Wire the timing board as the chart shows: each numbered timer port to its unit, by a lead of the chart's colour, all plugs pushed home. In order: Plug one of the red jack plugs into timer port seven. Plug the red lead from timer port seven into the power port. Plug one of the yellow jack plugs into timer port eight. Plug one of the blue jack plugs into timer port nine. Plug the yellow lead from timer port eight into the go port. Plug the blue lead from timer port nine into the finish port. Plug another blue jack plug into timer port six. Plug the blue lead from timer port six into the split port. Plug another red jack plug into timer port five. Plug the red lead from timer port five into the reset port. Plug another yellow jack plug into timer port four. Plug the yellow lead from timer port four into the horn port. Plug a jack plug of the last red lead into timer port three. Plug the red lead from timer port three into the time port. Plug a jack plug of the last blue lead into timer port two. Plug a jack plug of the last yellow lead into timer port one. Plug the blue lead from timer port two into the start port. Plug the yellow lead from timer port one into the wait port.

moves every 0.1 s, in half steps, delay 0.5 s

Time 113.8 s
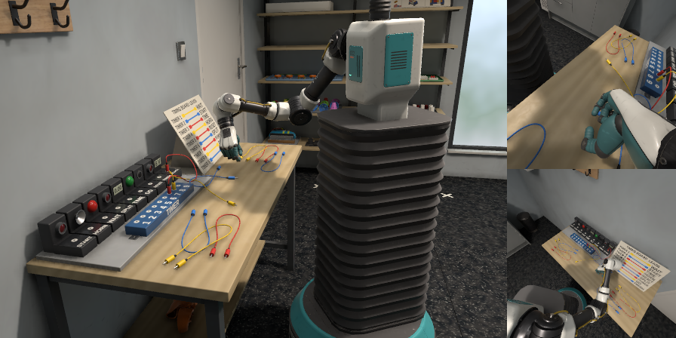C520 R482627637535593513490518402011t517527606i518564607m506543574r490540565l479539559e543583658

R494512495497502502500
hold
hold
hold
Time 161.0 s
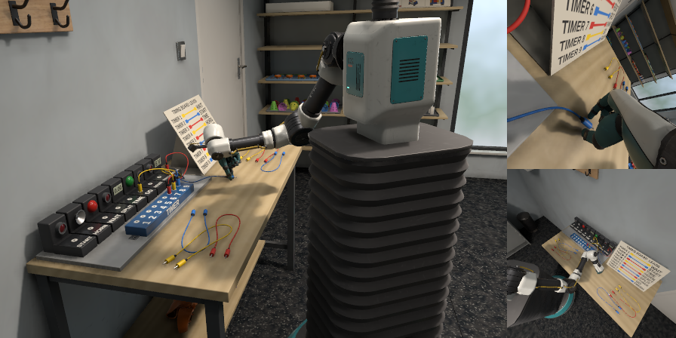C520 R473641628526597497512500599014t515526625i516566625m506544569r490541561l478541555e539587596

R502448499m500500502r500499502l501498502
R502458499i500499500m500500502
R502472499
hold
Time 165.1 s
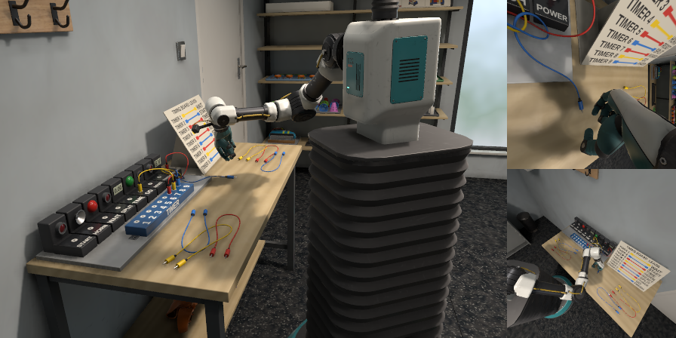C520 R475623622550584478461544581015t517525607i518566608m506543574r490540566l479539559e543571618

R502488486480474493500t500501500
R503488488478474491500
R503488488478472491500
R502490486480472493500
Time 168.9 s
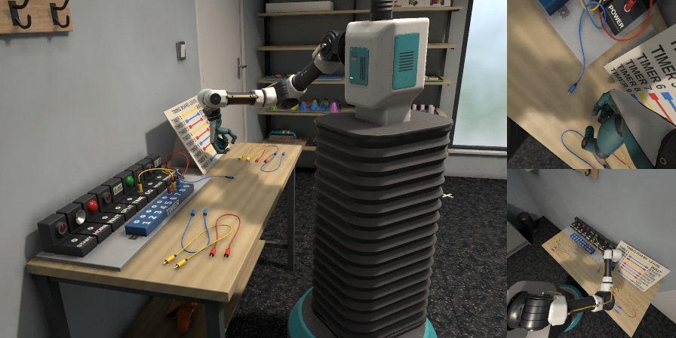C520 R475617645580561498439580503011t517528606i518566607m506543574r490540566l479539560e531566658

R501498494495492504500
R498498491489488506500
R496500488485482509500
R496502488480478510500
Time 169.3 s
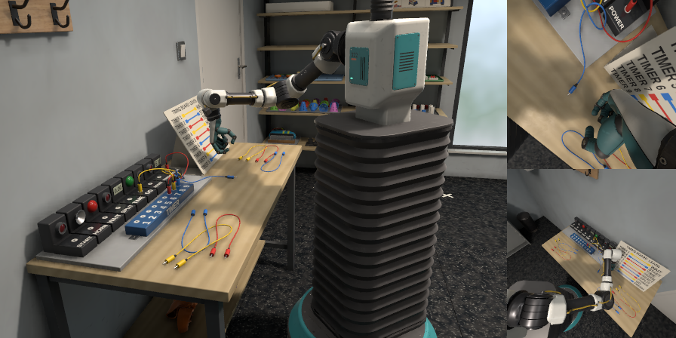C520 R475617644580561498440580503011t517528606i518566607m506543574r490540566l479539560e531566658

R496502485477474513500
R495504486477474513500
R495504486477474513500
R495504486475472514500
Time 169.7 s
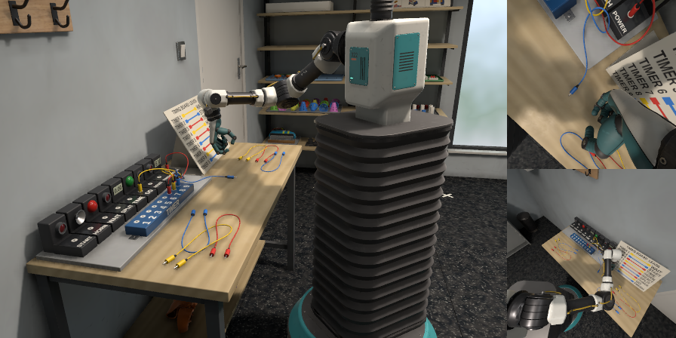C520 R475617643578562500438578496011t517528606i518566607m506543574r490540566l479539560e532566659

R496502485475472514500
R496502485477474513500
R495504486477474513500
R495504486477474513500
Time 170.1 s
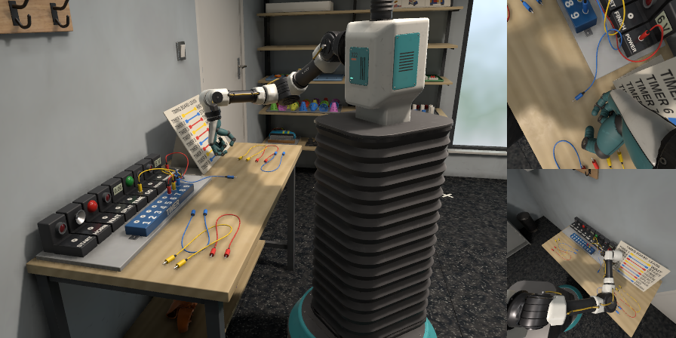C520 R473619641572570504434569469011t517528606i518566607m506543574r490540566l479539560e533563662

R495504486475474514500
R495502486475472514500
R495502486477472513500
R495504486477474513500
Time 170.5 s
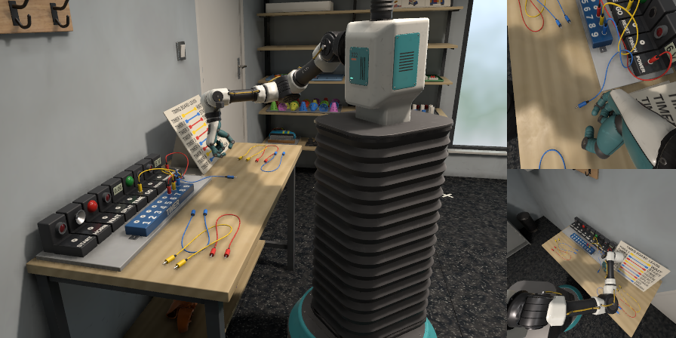C520 R471621638565576505437557447011t517528606i518566607m506543574r490540566l479539560e533561664

R495506486477474513500
R495504486475472514500
R496504488477472513500
R496508488477474513500
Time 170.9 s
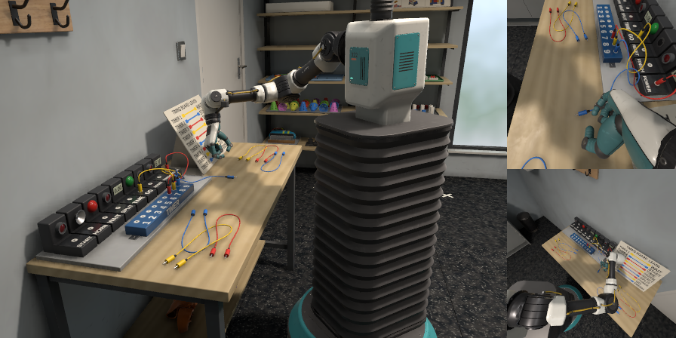C520 R469622635555584502447537424011t517528606i518566607m506543574r490540566l479539560e532562663

R496512488479476511500
R498516491485480509500
R500518493490486507500
R501516494494492505500
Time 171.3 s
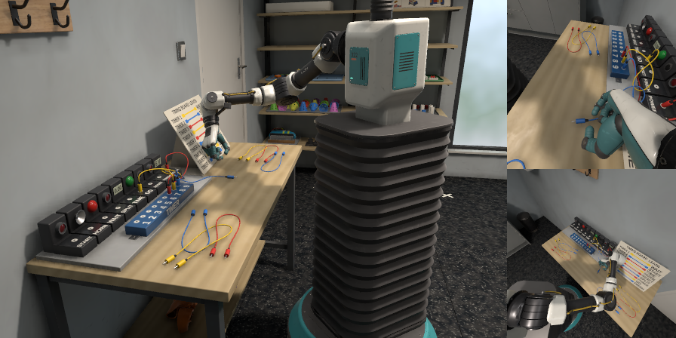C520 R467624632547588498462518409011t517528606i518566607m506543574r490540566l479539560e530564659

R502512496
R503506498
hold
hold
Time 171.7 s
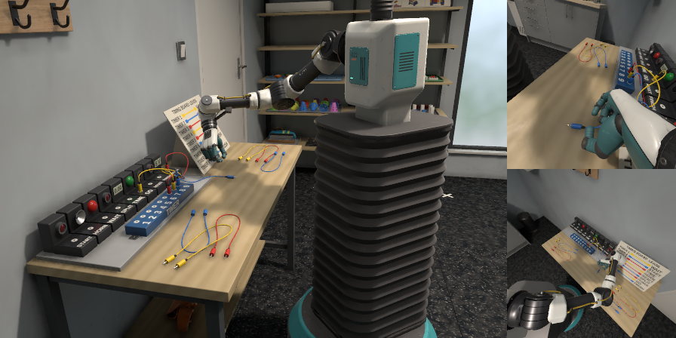C520 R466627630541591492475503403011t517528606i518566607m506543574r490540566l479539560e527567655

hold
hold
hold
R503496500
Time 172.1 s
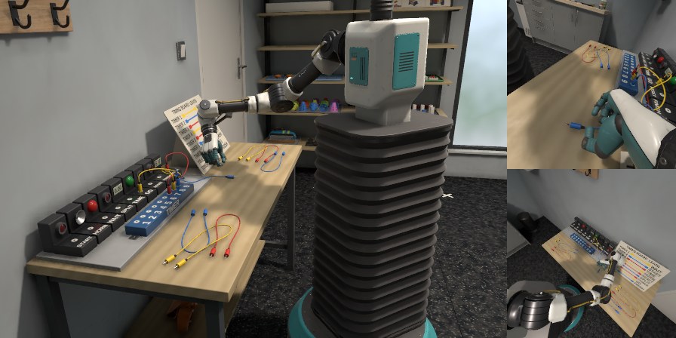C520 R466631630539591491479500402011t517528606i518566607m506543574r490540566l479539560e526569652

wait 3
R509504498
R516514495499498498500
R524528492
R530540490500496497500
R528542491
R521540494
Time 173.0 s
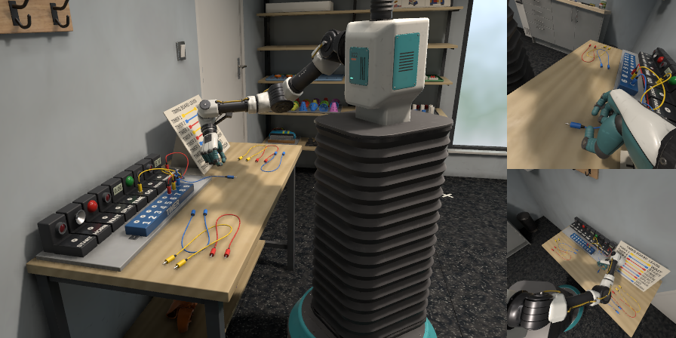C520 R466631630539591491478500402011t517528606i518566607m506543574r490540566l479539560e526569652

R510530497500498500500
R505522496
R502512496500500500500
R502506499
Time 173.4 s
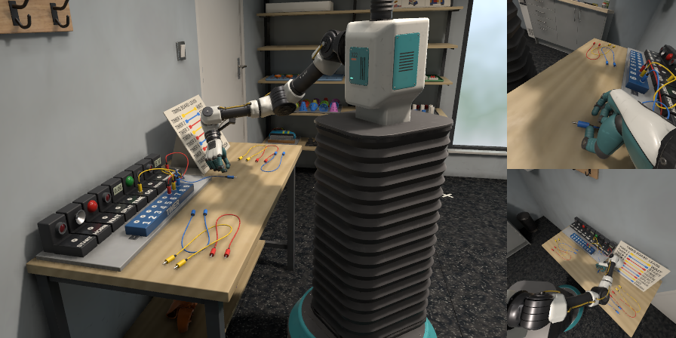C520 R471639628541591492481500402011t517528606i518566607m506543574r490540566l479539560e528571651

hold
Rl500499500
Rt500504500i500495500
hold
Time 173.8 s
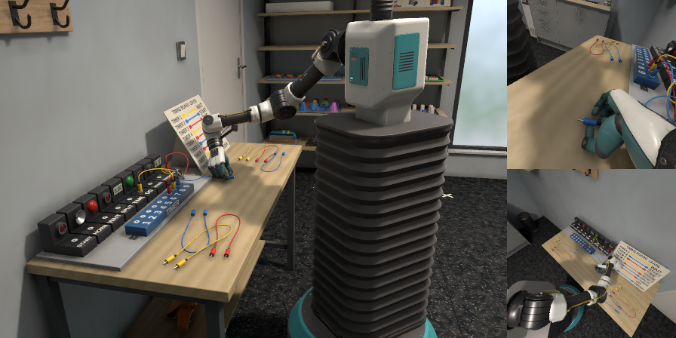C520 R472646628542591492481500402011t517528606i518566607m506543574r490540566l479539560e528575646

hold
Rt500503500i501495500
hold
Ri501495500
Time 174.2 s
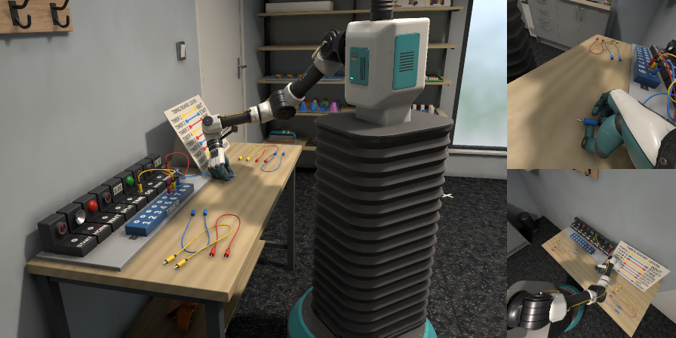C520 R472646628541591492481500402011t517528606i518566607m506543574r490540566l479539560e527575646

Rt500499500i500499500l500501500
Rt500503499i500496498m500500498r500500499l500501499
Rt500507497i501493496m500500497r500500497l501500497
Ri501492496m500500497l501500497
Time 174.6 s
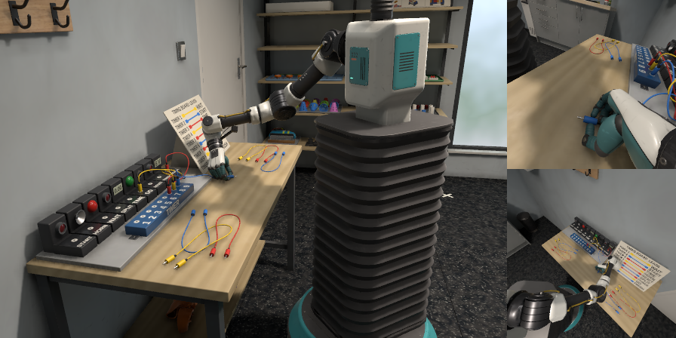C520 R472646628541591492481500402003t518533606i519559608m506543574r490540566l479538560e527575646

Rt500507497m500500497r500500497
R503498498t500505498i501495498m500500497r500500497l500500497
Rt500506498i501494498m500500497
Ri501493497m500500497r500500497l500500498
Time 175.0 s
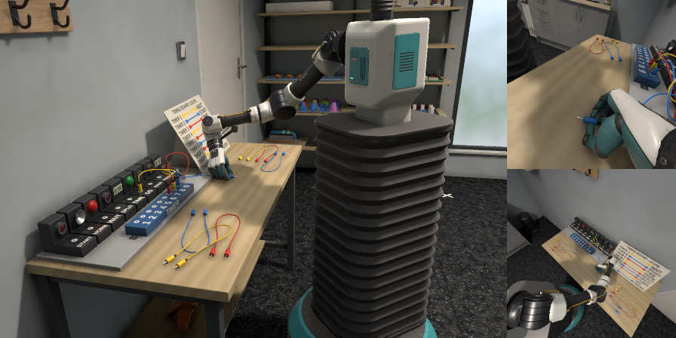C520 R472646628541591492481500402002t518533606i518558607m506543573r490540565l479539559e527575646

Rt501508497m500500497r500501497l500501498
R503496498t501510495i502490495m500500497
R503486498t502516492i503485491m500500497
R502470499t502517491i504484490m500501498r499501499l500501499
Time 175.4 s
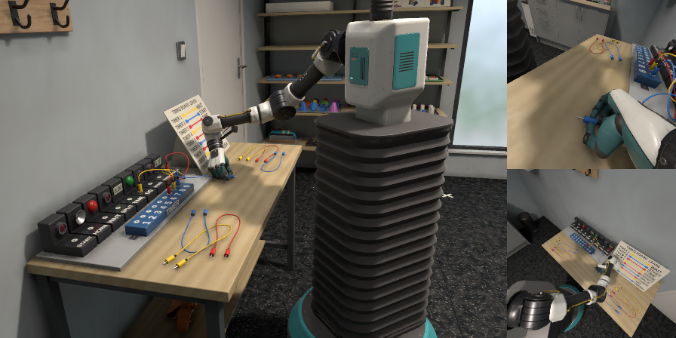C520 R472646628541591492481500402001t518534606i519557607m506543569r490540561l479539555e527575646

R501450502504498502500t501512494i502488494m500501498r499501498l500501498
R498432501505496504500t501509496i502492496m500501498
R496420501510494507500r500501499l500501499
R490416500517492509500r500502499
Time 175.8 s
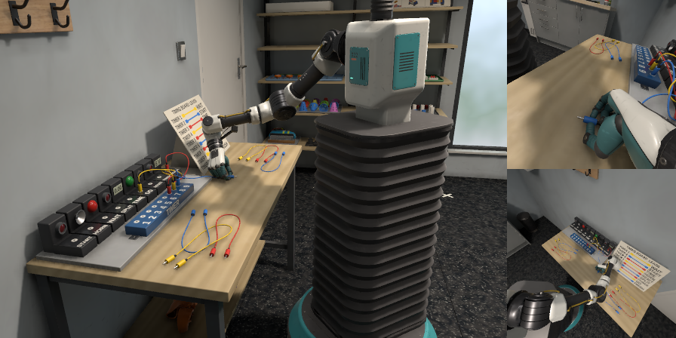C520 R473645628542591492481500402000t518534606i519556607m506543565r490541558l479540553e528575647

R483422498522490516500
R474434495523490520500
R461444492522492526500
R451452489519494528500
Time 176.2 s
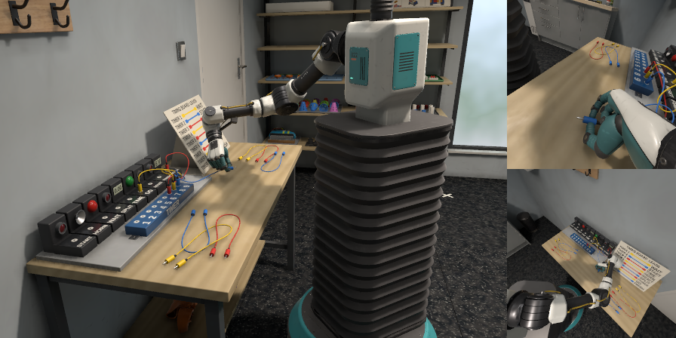C520 R472633629539592497484504401001t518534607i520556608m506545563r490541556l478541551e531569655

R447462487516496531500
R443470485513500533500
R439474483511502537500
R437478483509502538500t501510495i500490495
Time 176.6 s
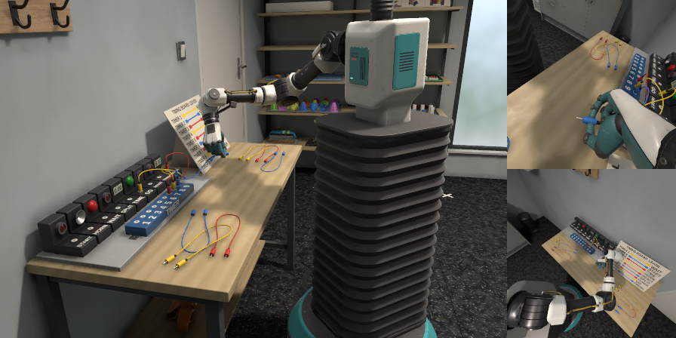C520 R465619629524596516489519402001t518534607i520556608m506545563r490543556l478542551e531564660

R437482483508500537500t501512493i500489493
R438484482505500536500t502514492i501487492
R441486482504502538500t502516491i503485491
R441488482505502539500t502517490i503484490
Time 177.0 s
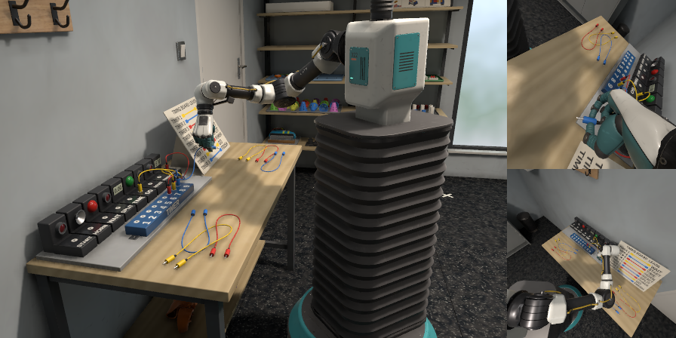C520 R451612626501597525484525405001t518534607i520556608m506545563r490543556l478542551e528566657

R443490481504502538500t503519488i503483488
R444492480504500538500
R446494479502500539500
R450496481502500539500
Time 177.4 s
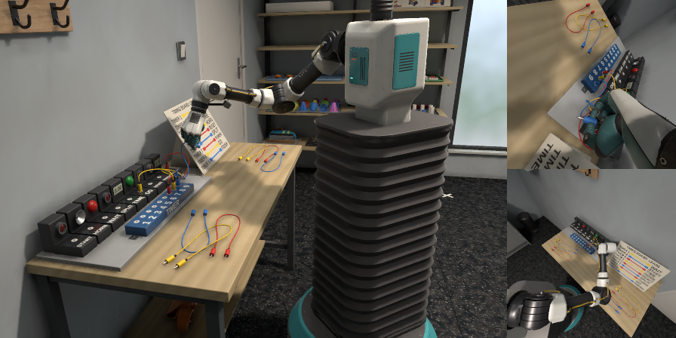C520 R438609623479593529478524406001t518534606i519556608m506545563r490543556l478542551e527569652

R453496481502500539500
R454496480499500538500
R459500479499500538500
R463502478501498537500
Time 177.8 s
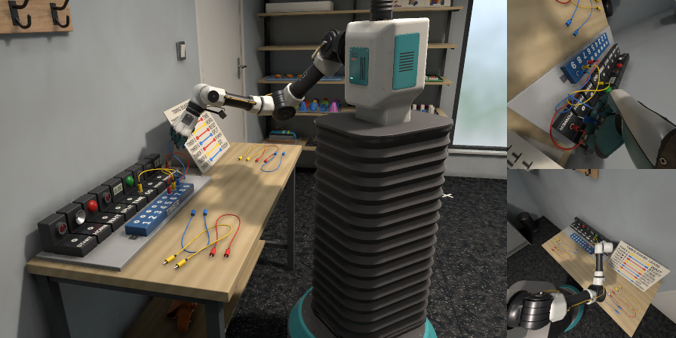C520 R423607619452582532470518406000t518535606i519556607m506545562r490543556l478542551e527576644

R467506477501498537500
R471510479501498534500t501518490i503484490
R481518485501498527500t502519489i504483489
R489518489500500520500t502518490i503484490
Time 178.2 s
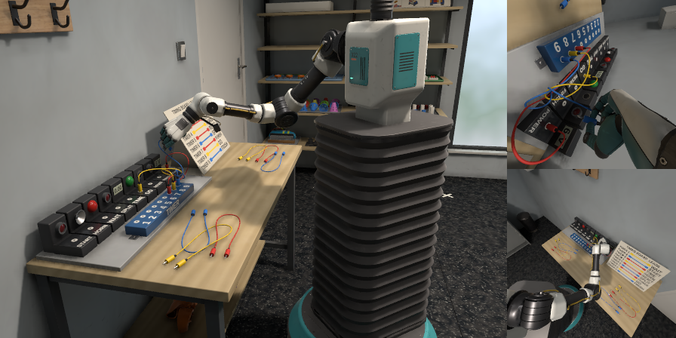C520 R411607615431565532466509407000t518535606i519556607m506545562r490543556l478542551e529581637

R495518494t502513493i503487493m500501499r500501499l500500499
R499514496501500504500t501509496i502491496
hold
Rt501510495m500500501
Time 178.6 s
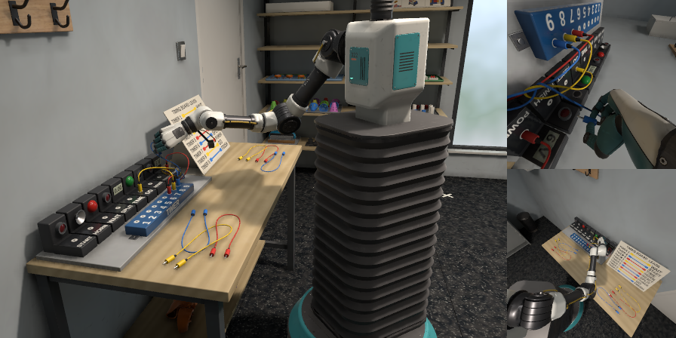C520 R404609611417547531466502406000t517535606i519556608m506545562r490543556l478542551e530586629

Rl501500501
hold
R503500500498500501500
R502512499495500504500
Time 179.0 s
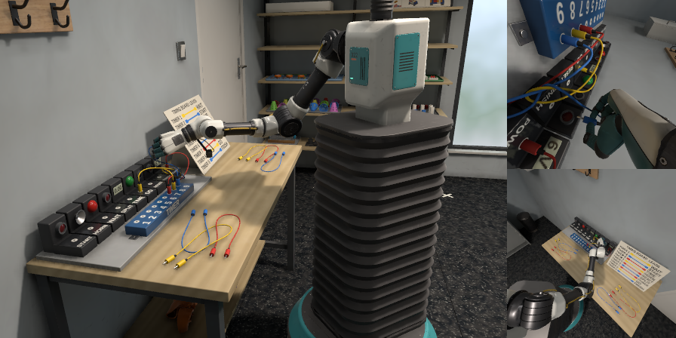C520 R403612610415543531466500406002t518534607i519556608m506546562r490544555l478542550e530587627

R502526499491500505500
R500542497486500505500
R500550497486500505500
R500542497489500506500
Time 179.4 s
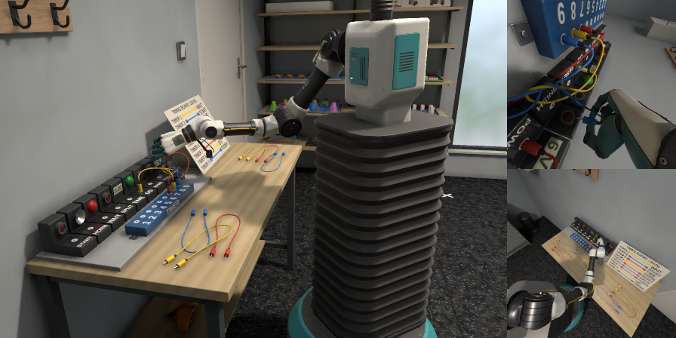C520 R403612610415543531466500406002t517534607i520556608m506546563r490544555l478542551e530587627

R500524497
R503508498498500501500
R504498499
hold
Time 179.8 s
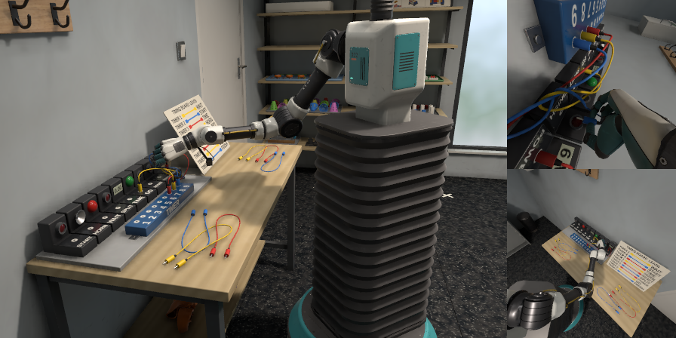C520 R403622610414542527466491407002t517534607i520556608m506546563r490544555l478542551e530587625

hold
hold
hold
R503494498
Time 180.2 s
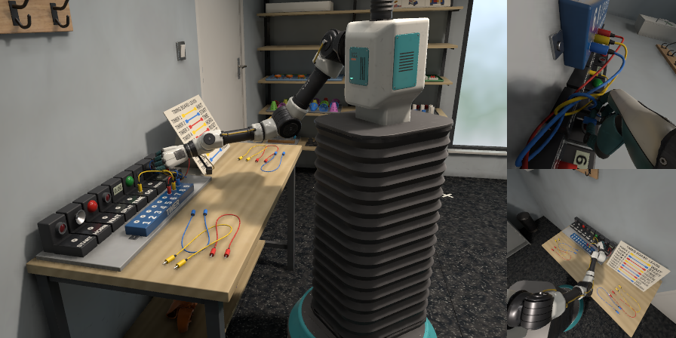C520 R402626609413541527466488407002t517534607i520556608m506546563r490544555l478542551e530587625

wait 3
R503498498
R503500498
R503502498
R504502499
R504504499
R504502499
R503500498
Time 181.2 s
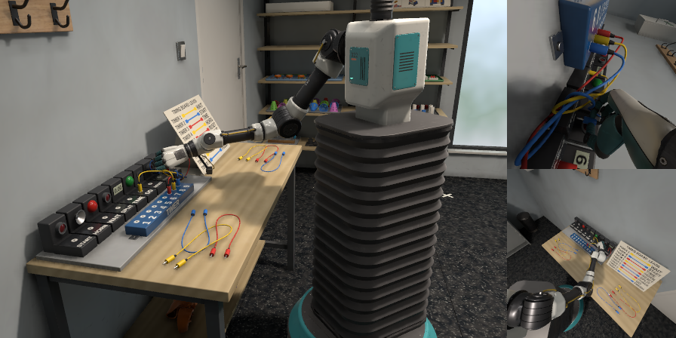C520 R402626609413541526466488407002t517534607i520556608m506546563r490544555l478542551e529587625

Rt502511495i501489494r500499500
R504500499499500498500t502513493i501488492
Rt502515492i500486491
Rt503516490i499485490
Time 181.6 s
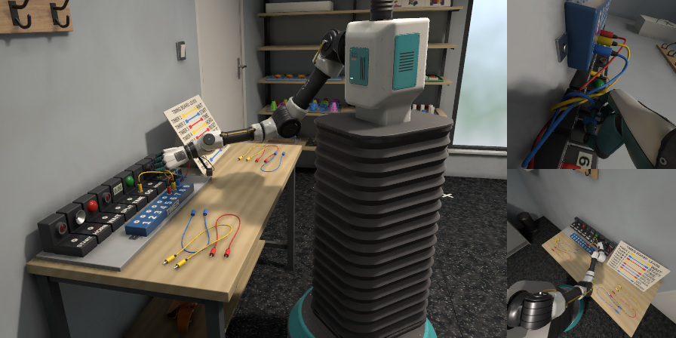C520 R402627609413541526466488407001t517534607i520556608m506546563r490544555l478542551e529587624

Rt504518489i501483489
Ri502483489
Rt504515492i502486492
Rt504512493i502488493
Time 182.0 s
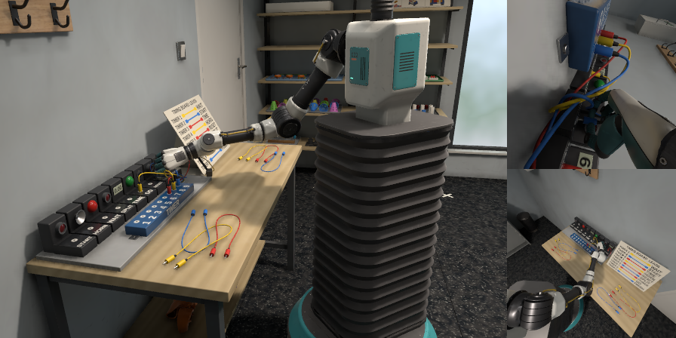C520 R402628609413542526466487407001t516535607i521556608m506546563r490543556l478542551e529587624

R504496499t504511494i502490494
R506496498t503510495i502491495
R509496498t503509496i502492496
R509498498t502508496i500492496
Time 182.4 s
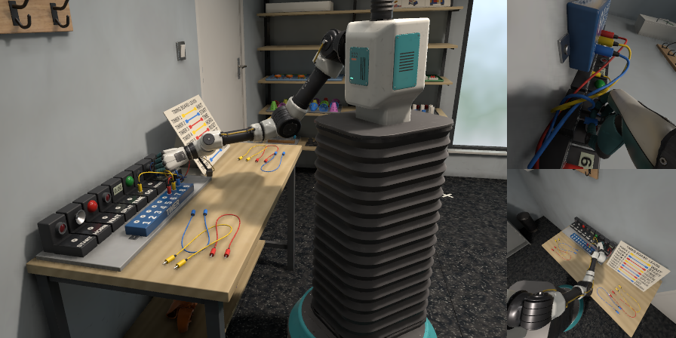C520 R402628609413542526466487407001t515535606i519556608m506546563r490543556l478542551e529587624

R507498500
R507498500i501493496
Rt502507497
R504498499
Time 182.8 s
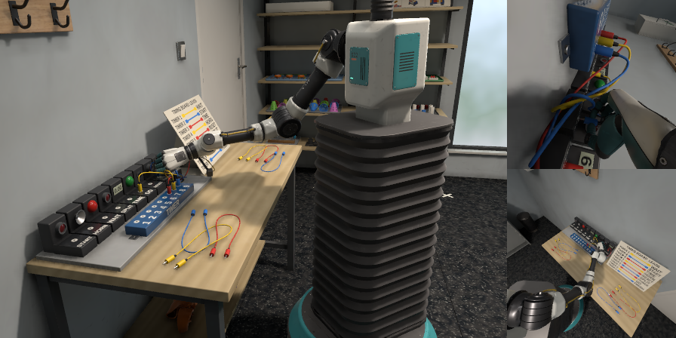C520 R403628609413542526466487407001t516534606i520556608m506546563r490543556l478542551e529587624

hold
Ri500493497
Rt503509496i501491496m500499501r500500501
R506502501t503516491i502485491m500499502r500500502l500499501
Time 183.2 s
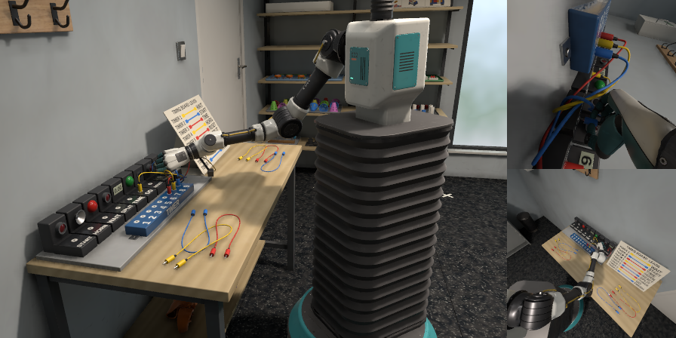C520 R404628609413542526466487407002t516534607i519556608m506546563r490543556l478542551e530587625

R506508501t505523486i505479485r500500501
R508514504t505523485m500501500
R508518504m500500499r500500499l500501500
R508522504
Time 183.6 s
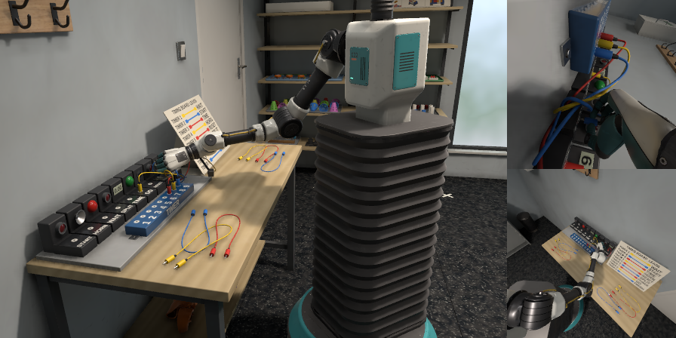C520 R404628609413542526466487407002t516534607i519556608m506546563r490543556l478542551e530587625

R510526503t505522486m500500499l501501499
hold
hold
hold
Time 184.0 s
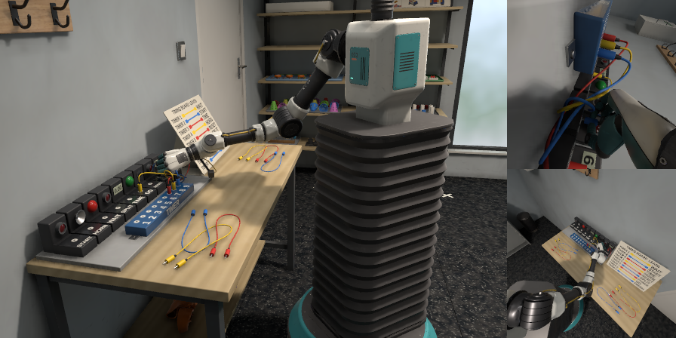C520 R404629610413541526466487407000t515535606i518556608m506545564r490543557l478541552e530587625

R508510501502500499500
R507506500500500500500
R504502499
R503498498
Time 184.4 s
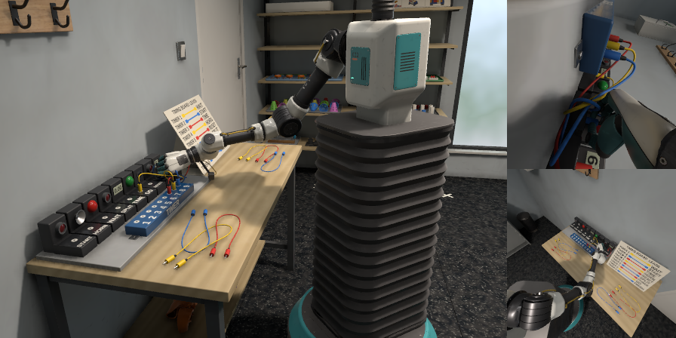C520 R404631610413541526466487407000t515536606i518557609m506545563r490543556l478542551e529586625

R503496498t505516491i504485489m500499502r500499502l500499501
Rt503504497i501498496m500499506r500497504l500499503
Rt502494500i499508499m500499510r500498508l501498507
Rt502492501i499509500r500499507l500498505
Rt502491501i499509500m500500505l500499502
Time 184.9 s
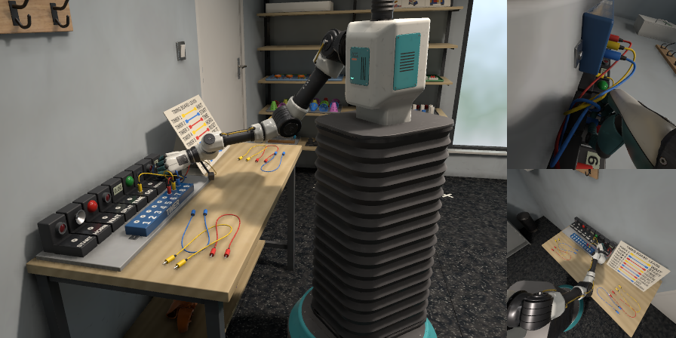C520 R404631610413541526466486407000t515536606i518556609m506545563r490543556l478542551e529587625

Rt500496500i499506500r500500502l500500502
Rt500500499m500500501r500500502
Rt500501500i500502501
R508488497t500501500l500500501
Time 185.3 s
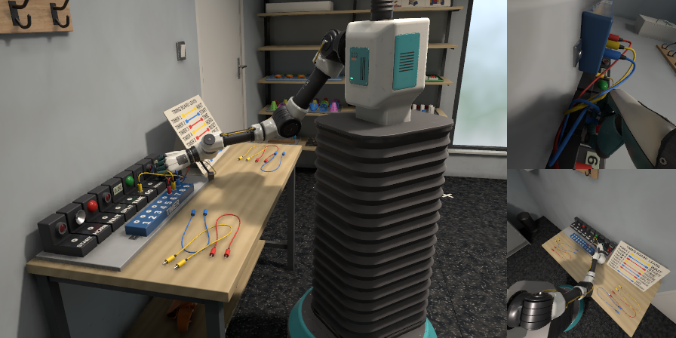C520 R404631610413541526466487407004t517533606i518561607m506544571r490540562l479540556e530587625

R512478496i500500501
R521464494i500499500
R525452493i500498500
R522454493i500498500
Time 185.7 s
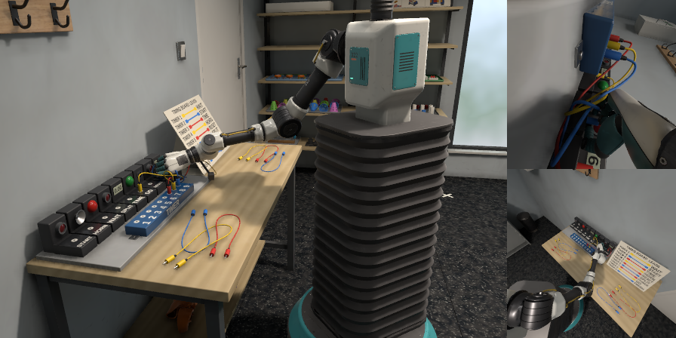C520 R404631610413541526466487407013t518527606i517568607m506544574r490540566l479540558e530587625

R518462494i500498500
R510478497
hold
hold
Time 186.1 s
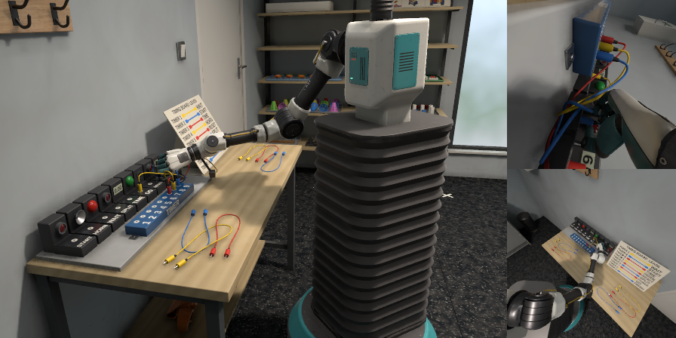C520 R406628609413541526466487407013t518528606i517568608m506544574r490540566l478540559e533588626

R503496498
hold
hold
R502488499
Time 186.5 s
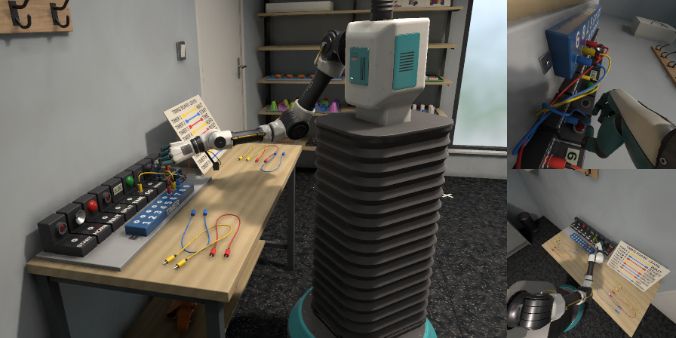C520 R409620608413541526466487407011t518528606i517566608m506544574r490540566l478540559e537590628

R503480498t499493500i499506499
R502474496t498486505i498517506
R504472495t498482513i498520516
R502472493501498502500t498482516
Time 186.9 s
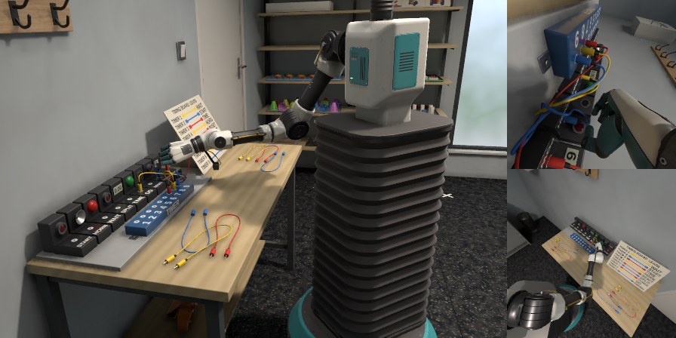C520 R409620608413541526466487407011t518528606i517566608m506544574r490540566l478540559e537590628

R502478493
Ri500502502
hold
hold
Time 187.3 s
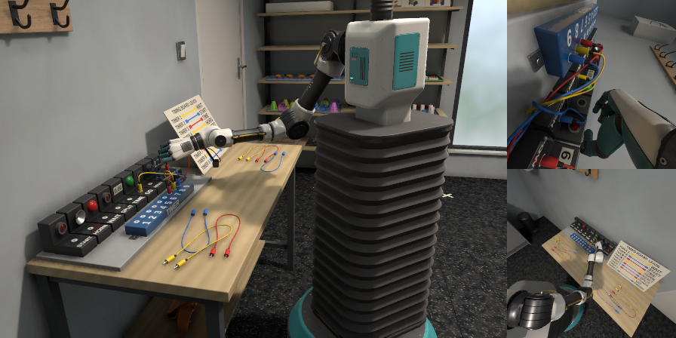C520 R409617608413541526466487407026t516519609i516577612m506544574r490540566l478540559e537590629

hold
R502498499
Re499488496
Re500476490
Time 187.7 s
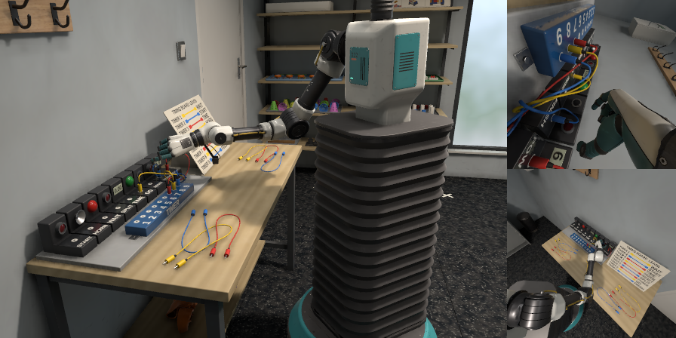C520 R409614607412541526467487407047t515504624i515588624m506544574r490540566l478540559e537590630

Re499466488
Re499464488
Re497462490
Re497460490
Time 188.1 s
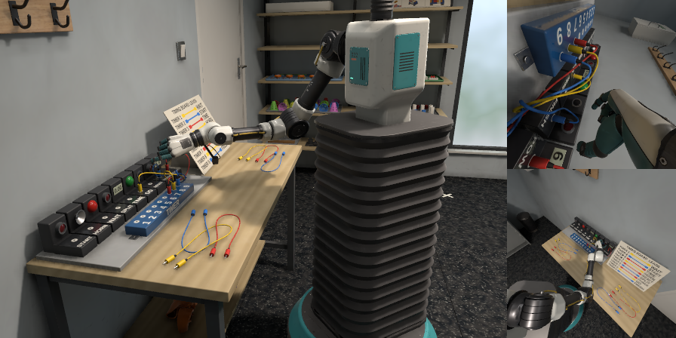C520 R409614607412541526467487407047t515504624i515589624m506544574r490540566l478540559e537589629

R503496498e495462491
Re495466494
Re495476496
R504496499
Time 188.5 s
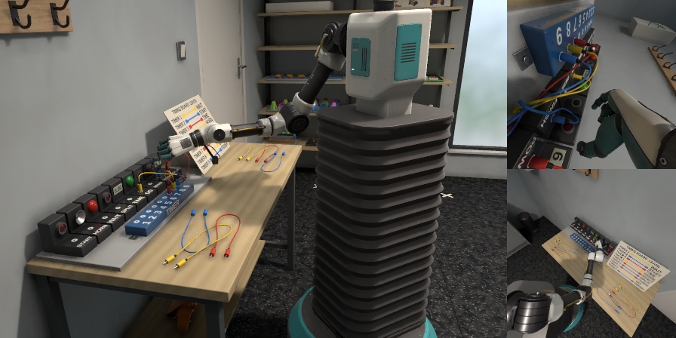C520 R409614607412540526467487407047t515504624i515589624m506544574r490540566l478540559e537581627

hold
hold
hold
hold
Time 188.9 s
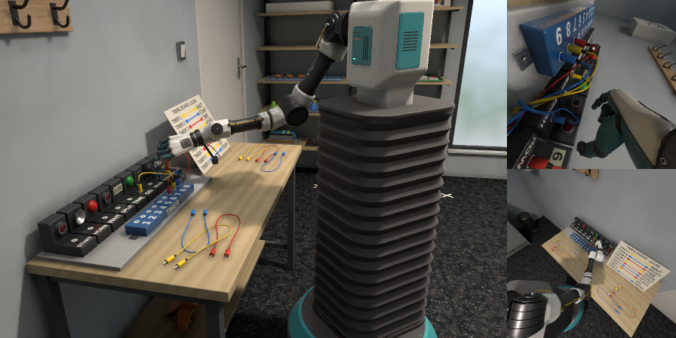C520 R409614607412540526467487407047t515504624i515589624m506544574r490540566l478540559e536575625

hold
B497496500
B491488499
B487482499
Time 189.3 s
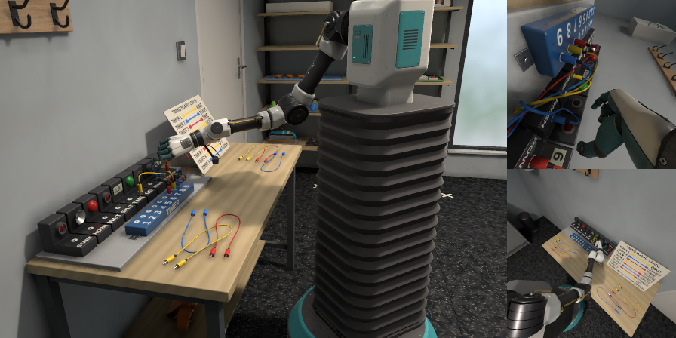C520 R409614607412541526467487407047t515504624i515589624m506544574r490540566l478540559e536575625

B486481499
B490486499
hold
hold
hold
